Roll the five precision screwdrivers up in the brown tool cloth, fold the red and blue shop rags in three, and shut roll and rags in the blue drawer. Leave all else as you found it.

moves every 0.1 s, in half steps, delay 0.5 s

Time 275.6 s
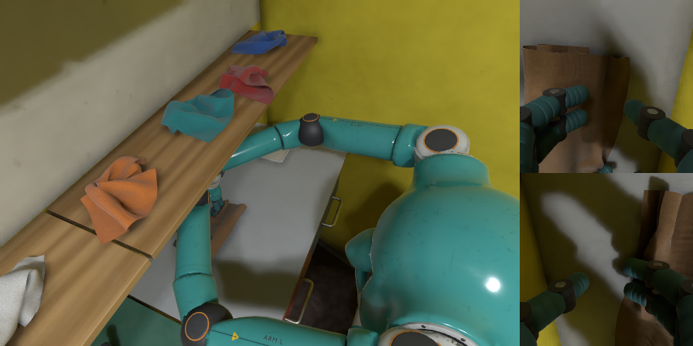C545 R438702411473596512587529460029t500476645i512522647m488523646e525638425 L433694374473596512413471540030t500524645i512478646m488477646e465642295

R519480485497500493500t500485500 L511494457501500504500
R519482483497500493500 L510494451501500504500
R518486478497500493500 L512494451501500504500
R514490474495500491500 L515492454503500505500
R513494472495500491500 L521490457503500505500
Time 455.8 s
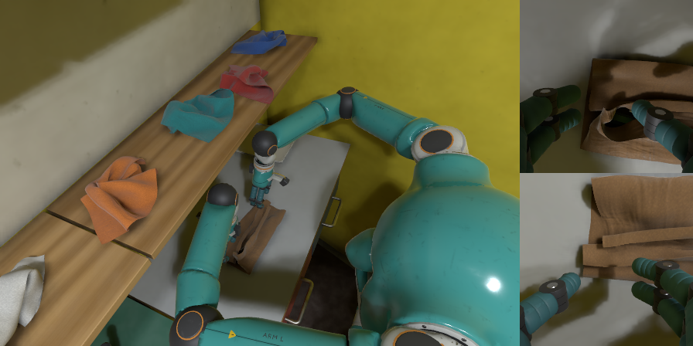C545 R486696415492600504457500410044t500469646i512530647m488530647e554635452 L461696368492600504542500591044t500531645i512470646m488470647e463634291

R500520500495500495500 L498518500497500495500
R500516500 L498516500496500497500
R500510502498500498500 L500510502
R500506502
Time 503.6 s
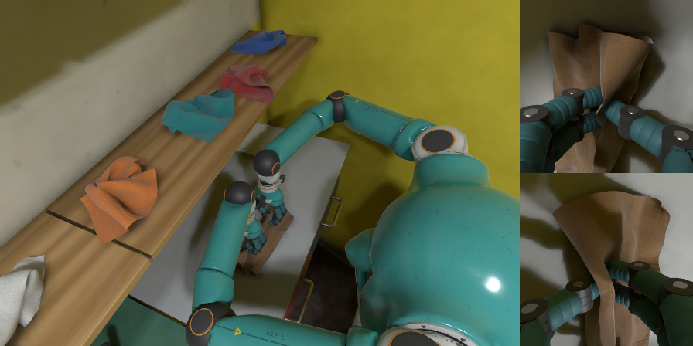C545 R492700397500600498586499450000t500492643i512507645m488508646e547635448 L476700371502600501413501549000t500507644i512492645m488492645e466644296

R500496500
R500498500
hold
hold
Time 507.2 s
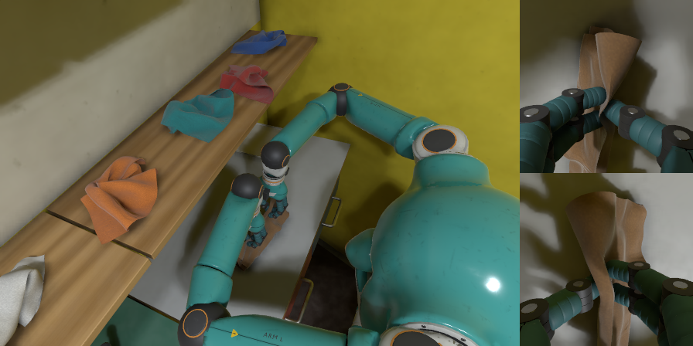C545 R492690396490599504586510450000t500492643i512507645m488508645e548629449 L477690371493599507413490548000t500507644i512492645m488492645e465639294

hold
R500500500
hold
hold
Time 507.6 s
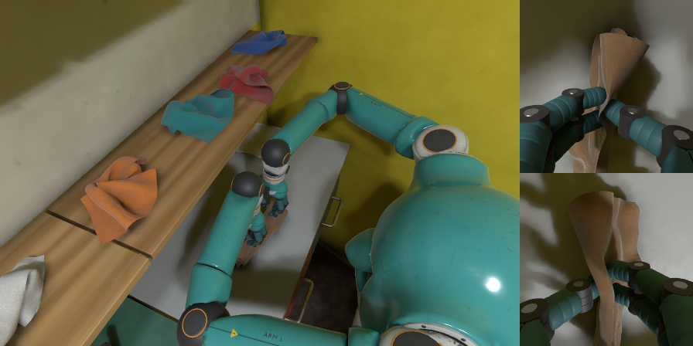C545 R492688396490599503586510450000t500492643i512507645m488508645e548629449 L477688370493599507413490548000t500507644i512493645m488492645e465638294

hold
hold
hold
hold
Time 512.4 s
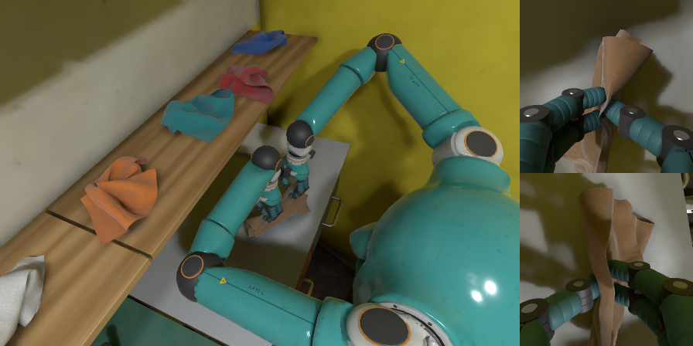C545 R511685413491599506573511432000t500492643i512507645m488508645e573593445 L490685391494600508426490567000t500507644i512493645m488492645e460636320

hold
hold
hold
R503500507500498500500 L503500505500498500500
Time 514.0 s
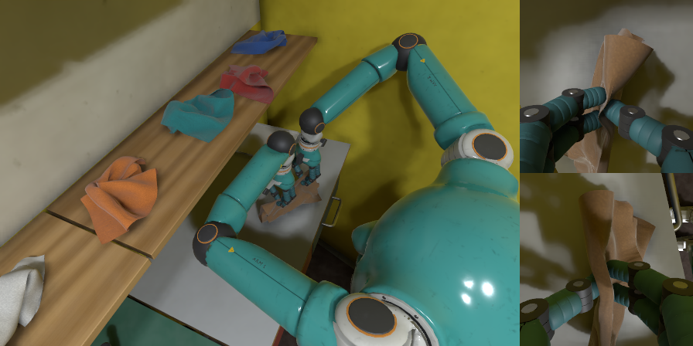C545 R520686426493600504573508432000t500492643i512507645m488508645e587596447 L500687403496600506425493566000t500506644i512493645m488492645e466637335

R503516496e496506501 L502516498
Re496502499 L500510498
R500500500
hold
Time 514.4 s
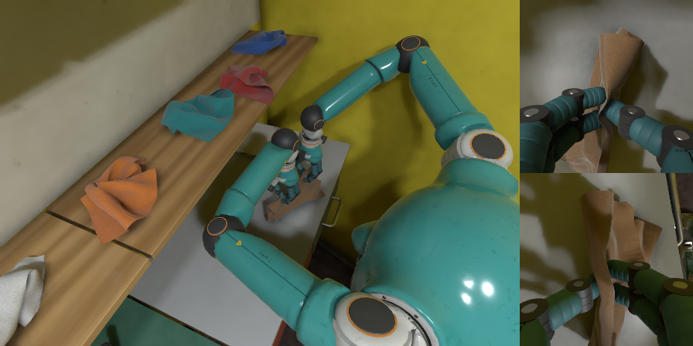C545 R523690431495600501576504435000t500493643i512507645m488507645e590599449 L503690408498600504423495563000t500506644i512493645m488492645e470638339

R500502500
hold
hold
hold
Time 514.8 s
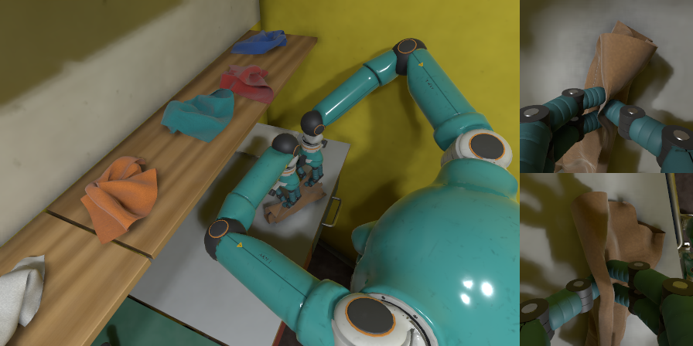C545 R523693430496600501576503435000t500493643i512507645m488507645e589599449 L504693407499600504423497563000t500506644i512493645m488492645e470640339

R507504493 L507504493
R514510488 L514510488
R519514485 L519514485
R519514485 L518514487
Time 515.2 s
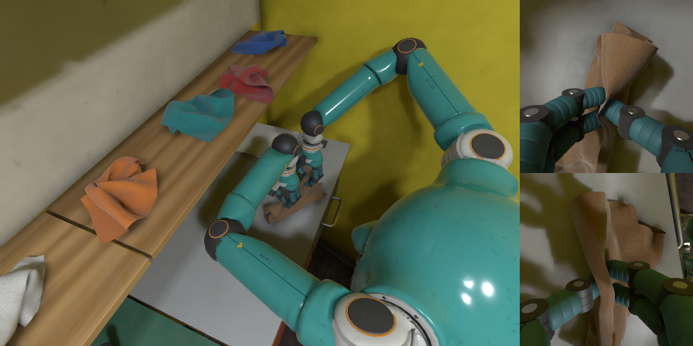C545 R523694430496600501576503435000t500493643i512507645m488507645e589599449 L504694407499600504423497563000t500506644i512493645m488492645e470640339

R517514484 L516514486
R514514488 L514514486
R509508491 L507510491
L503504496
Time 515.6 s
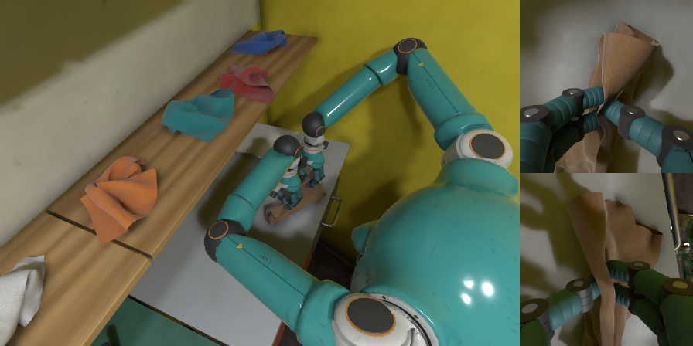C545 R525694429496600501576503435000t500493643i512507645m488507645e589600449 L505695406499600504423497563000t500506644i512493645m488492645e470641339

R498500500
hold
hold
hold
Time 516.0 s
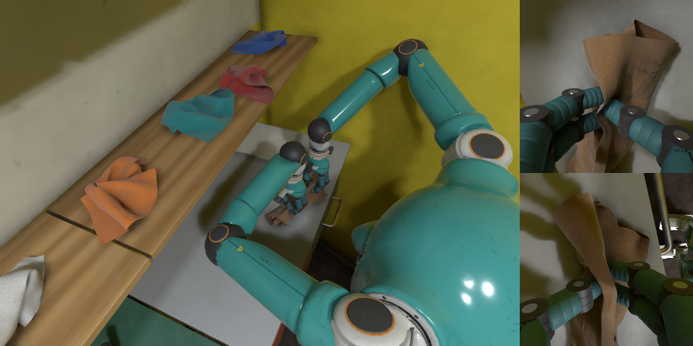C545 R528698426496600501576503435000t500493643i512507645m488507645e590601450 L509698403499600504423497563000t500506644i512493645m488493645e470643338

R505500497t500501500i500501500m500499500 L505498497t500499500i500500501m500501500
R509498493t500492501i500508501m500507501 L509498493t500508501i500493501m500493501
R514494490t500483502i500517501m500516501 L512494490t500518502i500484502m500484502
R514490488t500480502i500519501m500519501 L514490488t500521501i500481501m500481501
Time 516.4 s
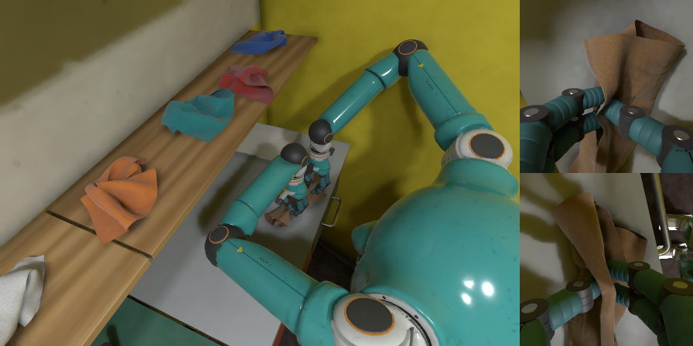C545 R529698425496600501576503435000t500493643i512507645m488507645e590601450 L509698402499600504423497563000t500506644i512493645m488493645e470644338

R511484492 L511484492t500515501
R507478497 L505478497
R502476500 L500476500
R498474502 L500476502
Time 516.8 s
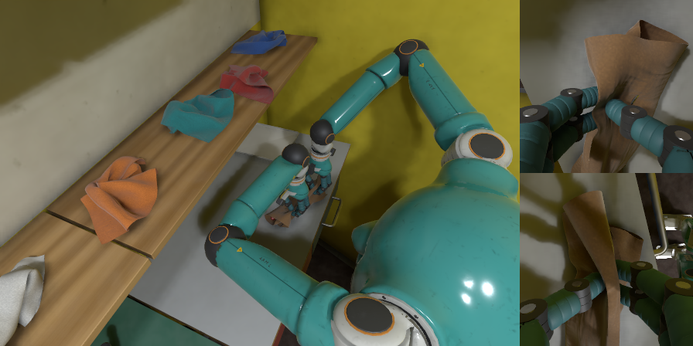C545 R530698424496600501576503435005t500489644i512511646m488511646e591601450 L510698401499600504423497563004t500511644i512489646m488489646e470644337

R495474503 L497474504m500499500
R495476503 L495474503
R495476503 L495476503
R495476503e503482494 L495476503
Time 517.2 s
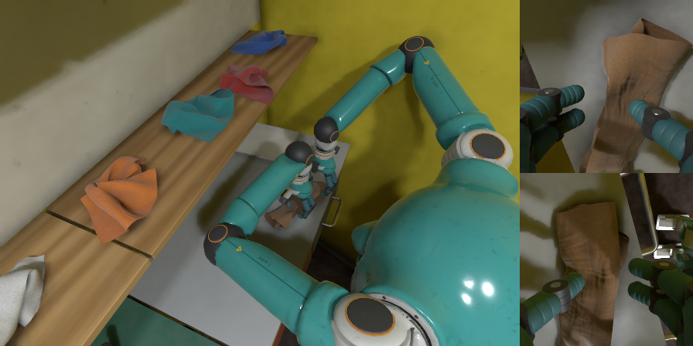C545 R532694423496600501576503435038t500472646i512527646m488527647e593599450 L512694400499600504423496563039t500528646i512473647m488473646e469642338

R495476503 L495474503
R495478503 L495476503
R497480504 L497482504
R497486504 L497488504
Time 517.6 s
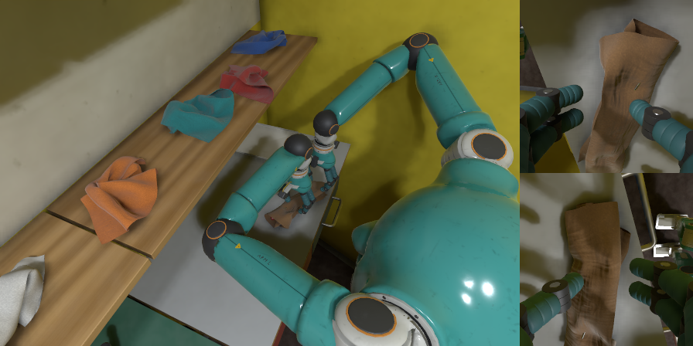C545 R531689423496600501576503435039t500471646i512528646m488527647e595597449 L511689400499600504423497563040t500529646i512472647m488472646e469639338

hold
hold
hold
R497502493504502503500t500502500m500499500 L495500495
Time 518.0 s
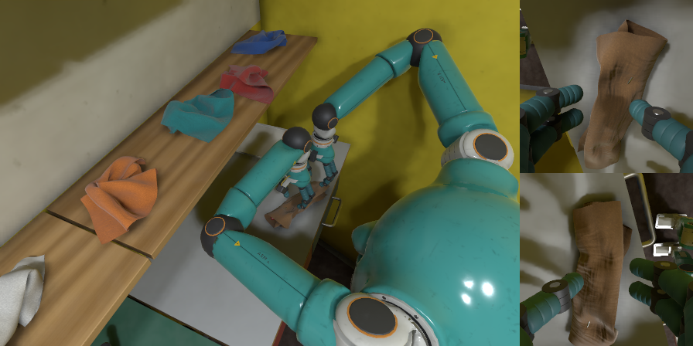C545 R530683424496600501576503435039t500471646i512528646m488527647e596594448 L511683401499600504423497563040t500529646i512472647m488472646e469637339

R494506485507502505500t500505499i500497500m500497500 L490500488502502498500
R492508476511504510500t500504500 L484502483504502499500
R488510472512504512500t500502500i500498500 L481504481504502499500
R489510470512506514500t500505499i500496499m500496499 L479504480504502499500
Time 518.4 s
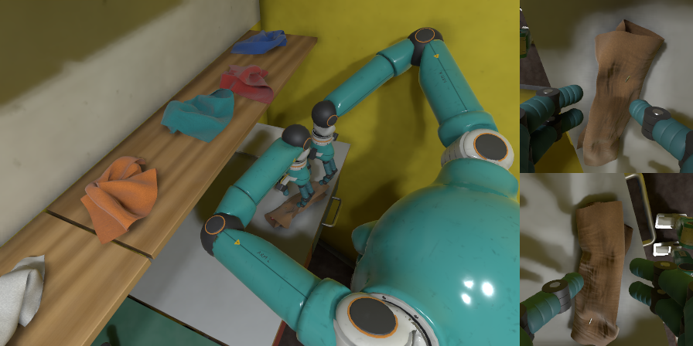C545 R530682425496600501576503435039t500471646i512528646m488527647e596593448 L510682402499600504423497563040t500529646i512472647m488472646e469636339

R488512472514506512500t500501500i500499500m500499500 L479502480504502499500
R488512472514506512500t500504499i500497500m500497499 L479502478504502499500
R488512472514506512500t500498501i500499501m500500501 L477504478504502499500
R488512472514506512500 L477504478504500499500
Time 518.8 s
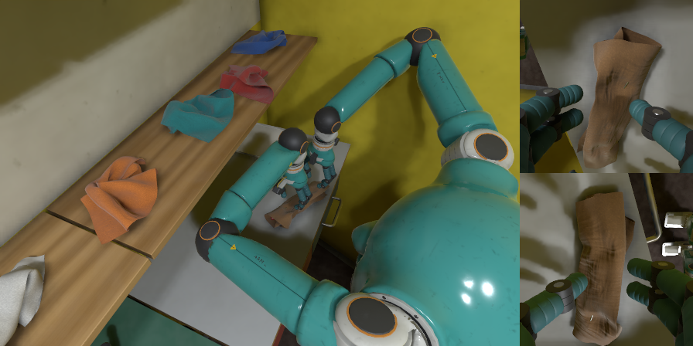C545 R528684421491599507574511433033t500475645i512526646m488525647e594593448 L508683399499600506423496564040t500529646i512472647m488472646e467636336

R488512472514506512500 L479502478504500499500
R488512472514506512500t500499500 L479502478504502499500
R488512472512506512500e448508484 L479502480506502499500
R487522482509504509500 L479504480504502499500
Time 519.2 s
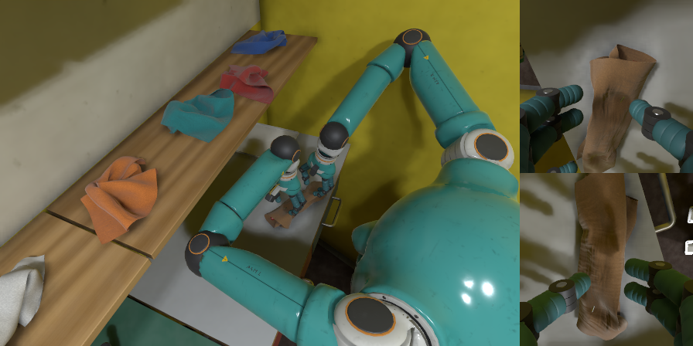C545 R525686415482597517569525432028t500478645i512523646m488523646e588593446 L503683395500600509424494565040t500529646i512472647m488472646e462637330

R488534496505502507500 L479504478504502499500
R489544508 L479504478504502499500
R488544510 L479502480504502501500
R491536509 L484502485504502501500
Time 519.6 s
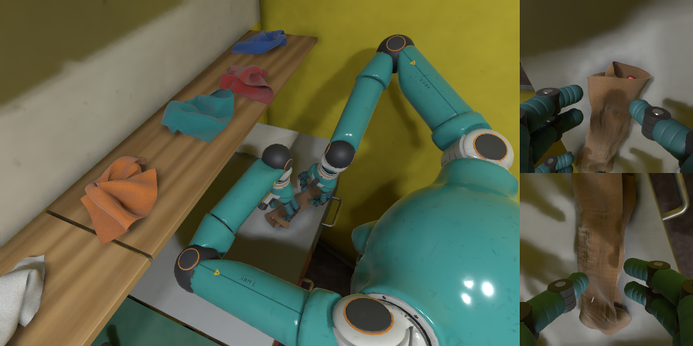C545 R523688409474592528563539433030t500476646i512523647m488523647e578594444 L499684390501599513425493565040t500529646i512472647m488472646e458639323

R495526507 L487502490
L495502495
R500504502 L498500498
R500500500
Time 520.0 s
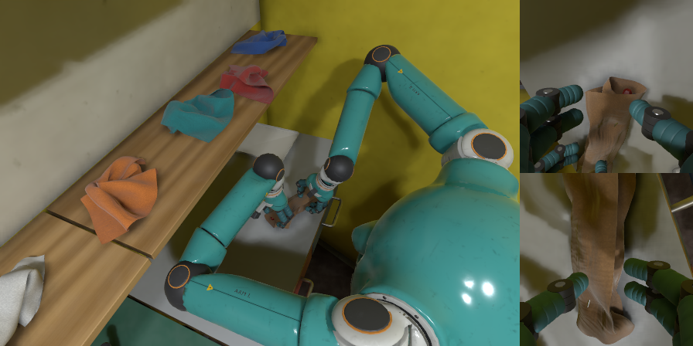C545 R520696409471590532561543433030t500476646i512523647m488523647e571600443 L494684386502599516425491566040t500529646i512472647m488472646e454640315

L500500500
Rt500504500i500495500m500494500
Rt500505500
R500498500t500505500i500494500m500494500
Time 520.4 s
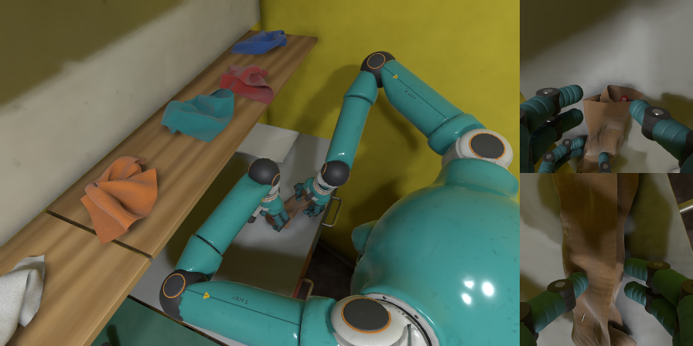C545 R519700410471590532561543433030t500476646i512523647m488523647e569604443 L492685384502598518426490566040t500529646i512472647m488472646e453640311

Rt500505500i500494500m500493500
Rt500505500i500494500m500494500
Rt500505500i500494500m500493500
Rt500505500i500494500m500493500
Rt500505500i500494500m500493499
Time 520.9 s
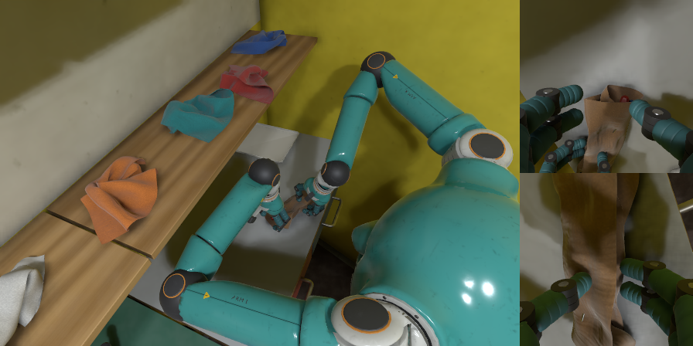C545 R519700410470590532561543433022t500479646i512519647m488519647e569604443 L492685384502598517426490566040t500529646i512472647m488472646e453640311

Rt500505500i500494500m500493499
Rt500506499i500494499m500494499
Rt500506500i500493499m500495500
Rt500506500i500494500m500495500
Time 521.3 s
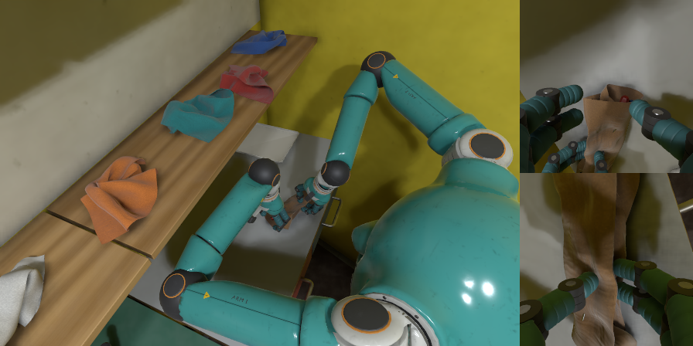C545 R519700410470590532561543433010t500485646i512512647m488511647e569604443 L492685384502598517426490566040t500529646i512472647m488472646e453640311

Rt500506500i500494500
Rt500505498i500497499m500495498
Rt500510496i500493497m500491497
Rt500511495i500492496m500491496
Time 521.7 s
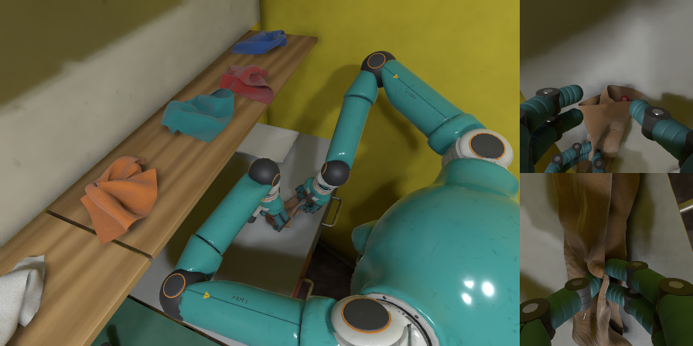C545 R519700410470590532561543433000t500490646i512506647m488504647e569604443 L492685384502598517426490566040t500529646i512472647m488472646e453640311

Rm500491496
hold
hold
R500498500
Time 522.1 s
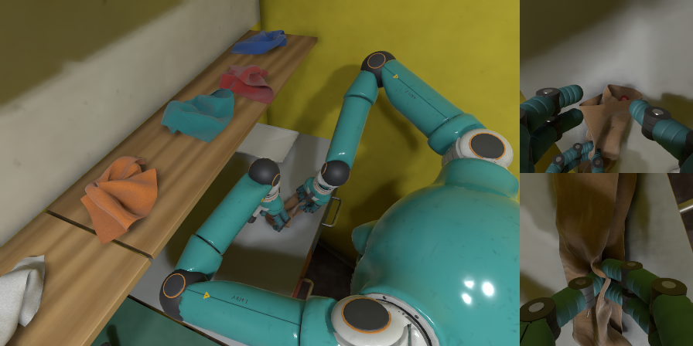C545 R519700410470590532561543433000t500491647i512504648m488504648e569604443 L492685384502598517426490566040t500529646i512472647m488472646e453640311

hold
hold
hold
hold
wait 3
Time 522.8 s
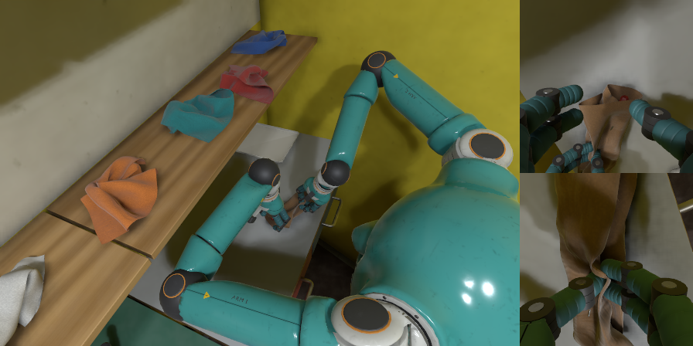C545 R519700410470590532561543433000t500492647i512503648m488503648e569604443 L492685384502598517426490566040t500529646i512472647m488472646e453640311

hold
R497492504
R495484505
R491474509
R488468512
R483470518498500498500
R480476521495498495500
R478480525493498493500
R476480525491498493500
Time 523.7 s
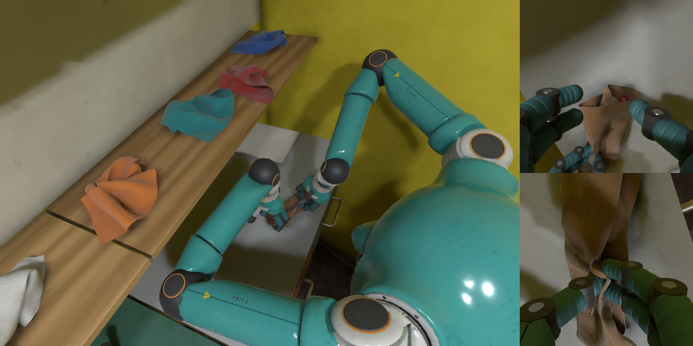C545 R518698411470590532561543433000t500492647i512503648m488503648e570603443 L492685384502598517426490566040t500529646i512472647m488472646e453640311

R481486519493498495500
R488490514496498497500
R495496507498498498500e502490498
R498498502
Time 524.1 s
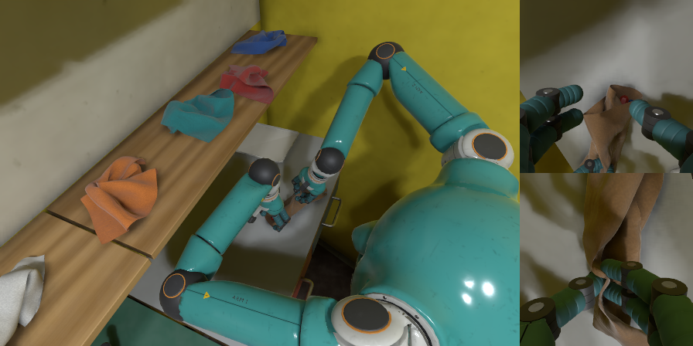C545 R515692414472591530562541433000t500492647i512503648m488503648e573598443 L492685384502598517426490566040t500529646i512472647m488472646e453640311

hold
hold
hold
hold
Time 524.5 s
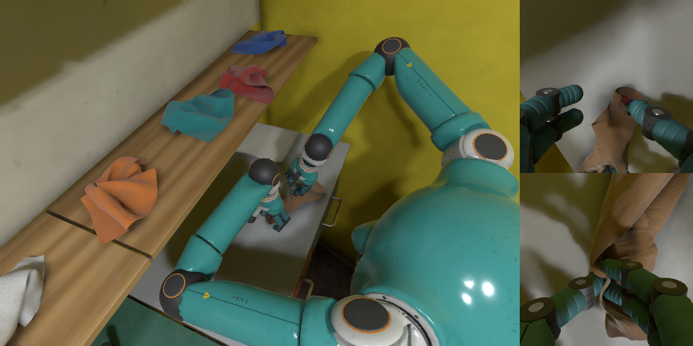C545 R511689418476594525564535432000t500492647i512503648m488503648e576596444 L492685384502598517426490566040t500529646i512472647m488472646e453640311

hold
R493502507498500498500
R482506513495498495500
R473510518491498493500
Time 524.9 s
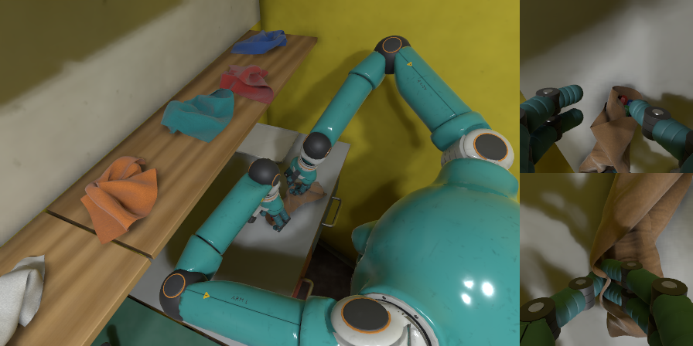C545 R511689418476594525565534432000t500492647i512503648m488503648e575595443 L492685384502598517426490566040t500529646i512472647m488472646e453640311

R468512523491496493500
R466514525493496493500
R468518525
R472522526498500498500
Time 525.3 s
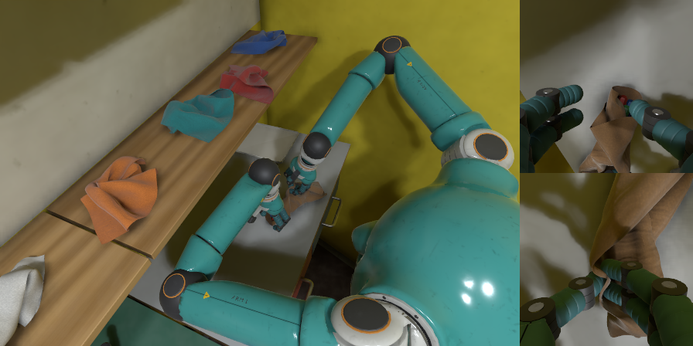C545 R510689419477594524565534432000t500492647i512503648m488503648e575595443 L492685384502598517426490566040t500529646i512472647m488472646e453640311

R474524524
R475530520
R477532519
R483528516
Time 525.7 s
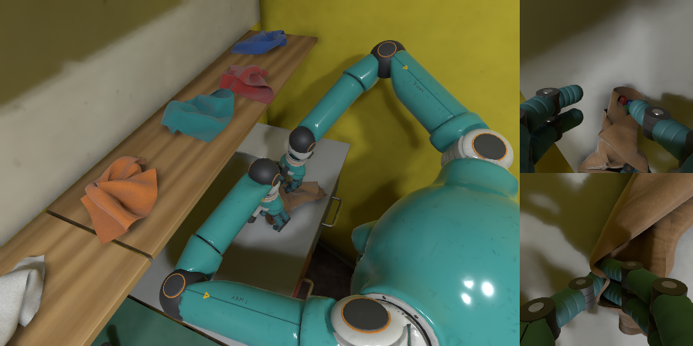C545 R504692423481597518569526432000t500492647i512503648m488503648e573598443 L492685384502598517426490566040t500529646i512472647m488472646e453640311

R490518511e490508496
R495510505
hold
hold
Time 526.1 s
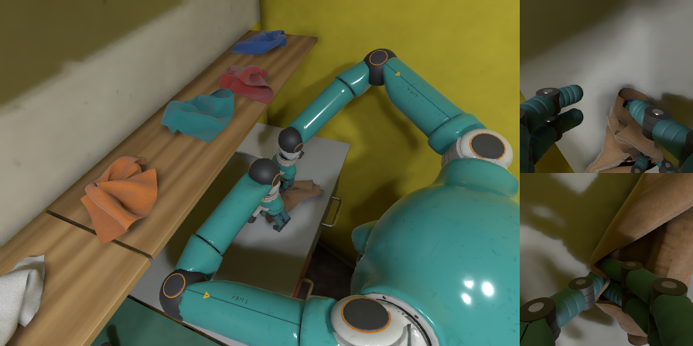C545 R498697428483597517569524432000t500492647i512503648m488503648e569603443 L492685384502598517426490566040t500529646i512472647m488472646e453640311

hold
hold
R495496505i500493497
R491494509t500504497i500499498m500499498
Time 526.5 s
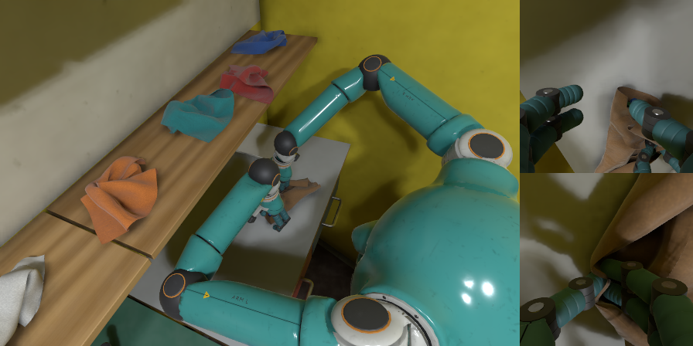C545 R496701431483597517569525432000t500492647i512503648m488503648e566606442 L492685384502598518426490566040t500529646i512472647m488472646e453640311

R488486510t500492498i500512499m500511499
R491476509t500484499i500517499m500520499
R497470506t500482500i500520500m500519500
R508470503498498500500t500489500i500513500m500513500
R518476503496498499500
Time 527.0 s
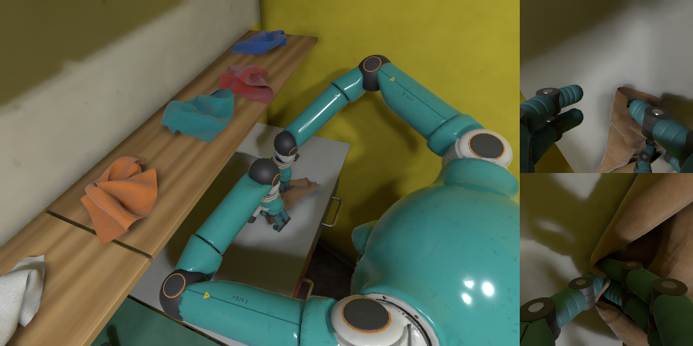C545 R495701431483597518569525432000t500492647i512503648m488503648e566606442 L492685384502598517426490566040t500529646i512472647m488472646e453640311

R523480506496498501500
R527482506494498501500
R529482507494498499500
R529482507494496499500
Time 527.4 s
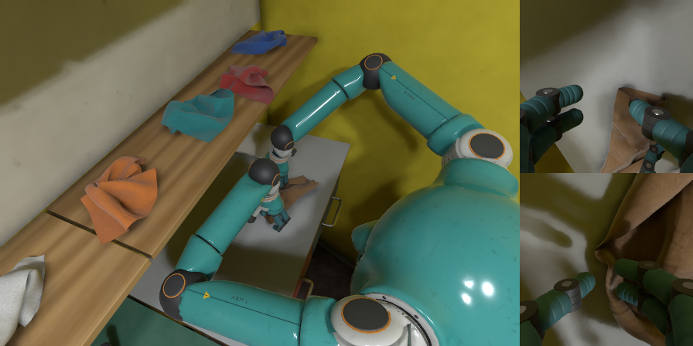C545 R494697433483597518569525432023t500479646i512518646m488519647e567604442 L492685384502598517426490566040t500529646i512472647m488472646e453640311

R527482506494496499500
R527482506494498499500e533486507
R529482507494498499500e534482505
R529482507494498501500e537490508
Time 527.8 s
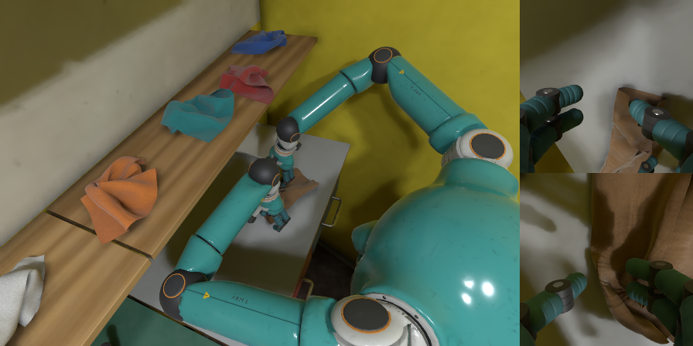C545 R498692434482597514570523432033t500474645i512525646m488525647e573602444 L492685384502598517426490566040t500529646i512472647m488472646e453640311

R527484506496496501500e537492508
R527484508496496499500
R527482508494498499500
R521486505494498499500
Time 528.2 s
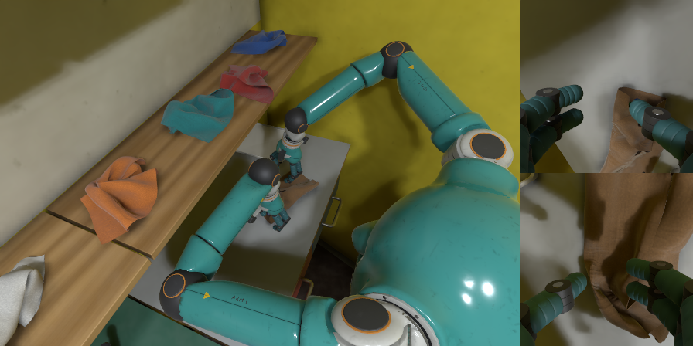C545 R504688435482598509571519433034t500474645i512525646m488525647e581599447 L492685384502598517426490566040t500529646i512472647m488472646e453640311

R516490503
hold
hold
hold
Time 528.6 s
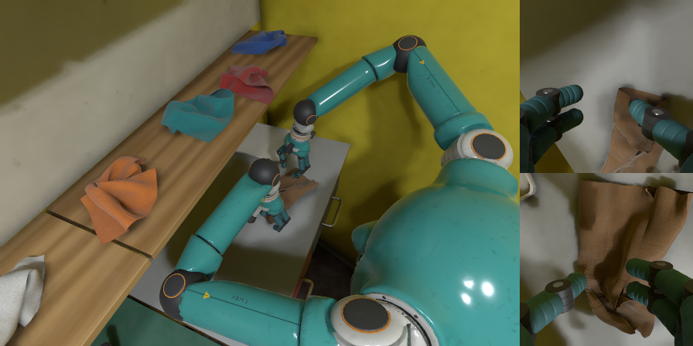C545 R511685437482598505573517434034t500474645i512525646m488525647e588597448 L492685384502598517426490566040t500529646i512472647m488472646e453640311

R499502504t500501500i500499500m500498500 L504500513502494500500t500498500i500501500m500501500
R501502506500502500500t500505499i500497500m500496499 L508500526502490502500t500495499i500504499m500503500
R500502510t500501500i500499500m500498500 L512500538501484504500t500496500i500504500
R500502512500504502500t500504499i500497499m500496499 L515500549501480506500t500498500i500502500
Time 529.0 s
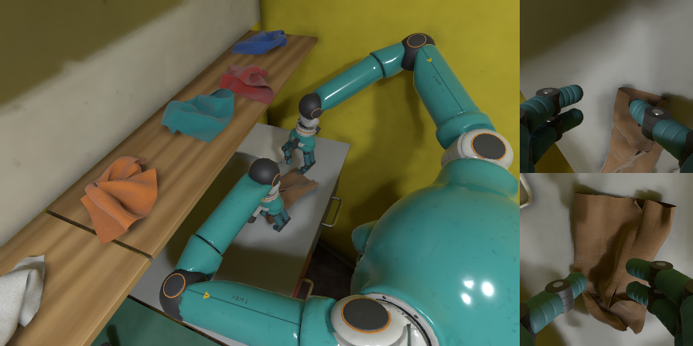C545 R514682437482598503574515434034t500474645i512525646m488525647e593597449 L492685384502598517426490566040t500529646i512472647m488472646e453640311

R498504512t500501500i500498500m500499500 L516500553503480509500t500495499i500504499m500504499
R498504510502504502500t500502500i500498500m500498500 L518500553503480509500t500499500i500501500m500501500
R498504510t500505499i500496499m500496499 L518500553503478507500t500496499i500503500m500503500
R500502512502502502500t500500501i500500501m500501500 L516500553503480507500t500502501i500500501m500500501
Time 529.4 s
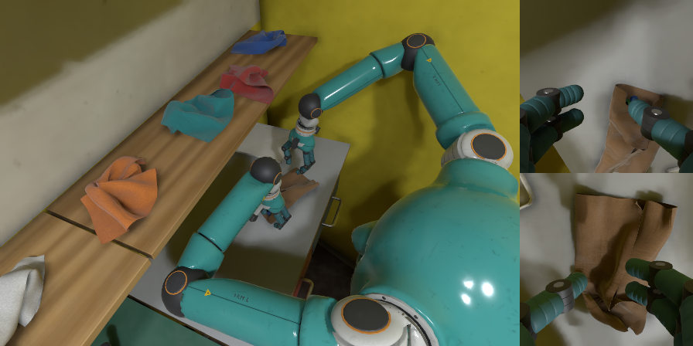C545 R514682438482598503573515434031t500476645i512524646m488523647e593597449 L493685386501598518424489564037t500527646i512473647m488473646e454640314

R500502512502504502500t500498501i500501501m500501501 L514504553503484505500
R500502512m500502501 L512510553502490502500i500499500
R498504512500504502500 L510514552t500501500
R498502512 L510516552
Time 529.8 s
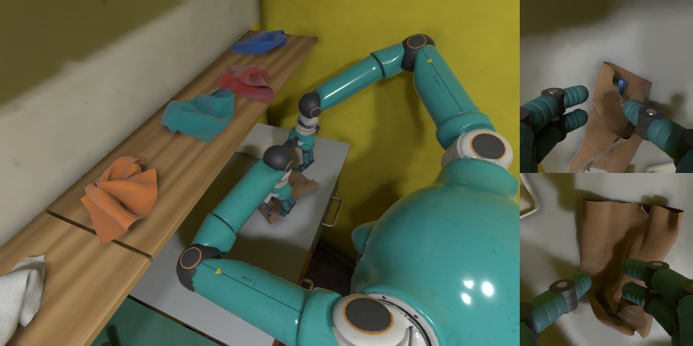C545 R514683440481598503572516432026t500478645i512521646m488521646e593597449 L496685397493598519416484551029t500523645i512477646m488477646e459639325

R498502512502502502500 L506520550
R500502512502504502500 L503526543
R500504510 L499538530
R498504510500504502500 L495546517
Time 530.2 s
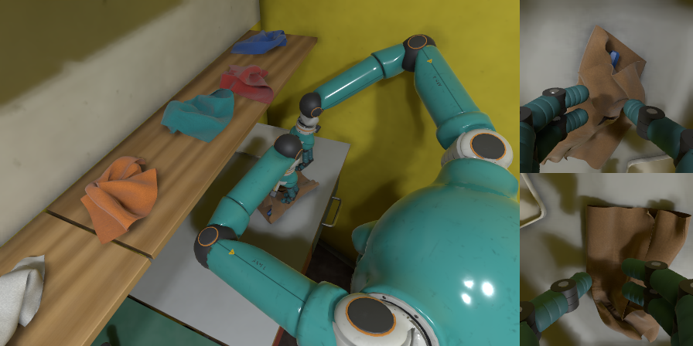C545 R514684443480598505570518431026t500478646i512521647m488521647e594598449 L499686409487597519411481541030t500524646i512477647m488476647e466639336

R499504508 L493542509
R499502506 L493530507
R499500504 L497516504
hold
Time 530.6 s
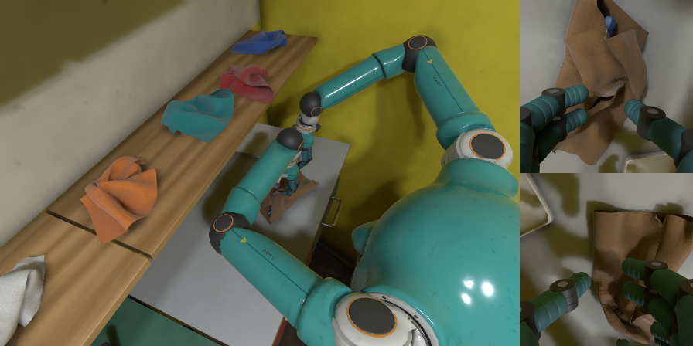C545 R513684445479597506568519429026t500478646i512521647m488521647e595599450 L500690419487597519411481541031t500524646i512477647m488476647e473639342

hold
hold
hold
L500502500495500491500
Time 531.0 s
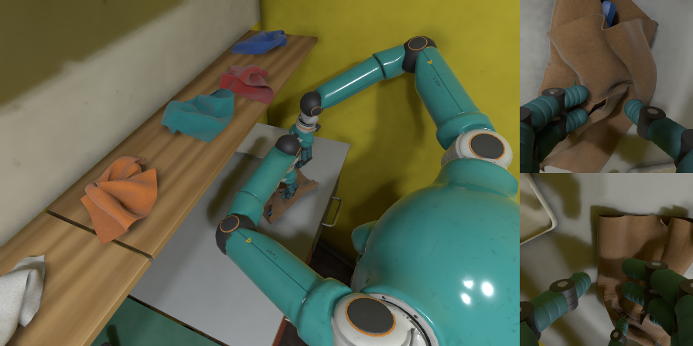C545 R513685447478597506566520428026t500478646i512521647m488521647e595599450 L499699422487597519411480541031t500524646i512477647m488476647e475643343

L498504500493500483500
L498504502491500480500
L498504502491500480500
hold
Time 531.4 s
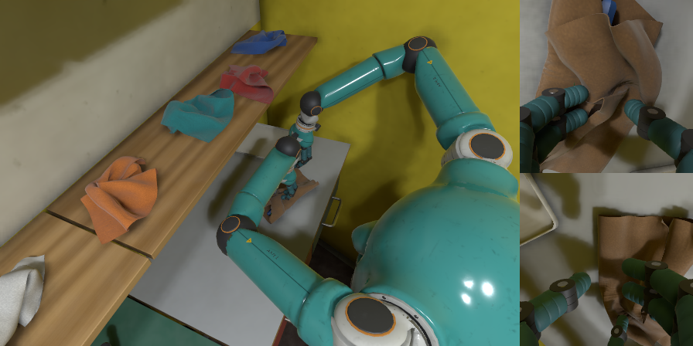C545 R513685447478597506566520428026t500478646i512521647m488521647e595599450 L499699422487597519411480541031t500524646i512477647m488476647e475643343

L500502500499500496500
hold
hold
L500500498t500495500i500505500m500506500
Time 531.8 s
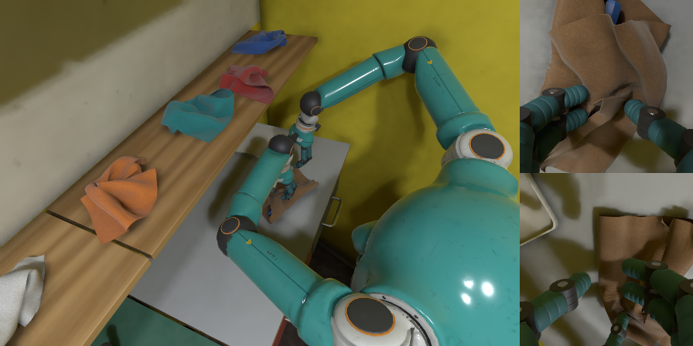C545 R513685447478597506566520428026t500478646i512521647m488521647e595599450 L499700422497599515409491541031t500524646i512477647m488476647e476644343

L502500498
L502500498t500495500i500505500m500506500
L502500498t500495500i500505500m500506500
L502500498t500495500i500505500m500506500
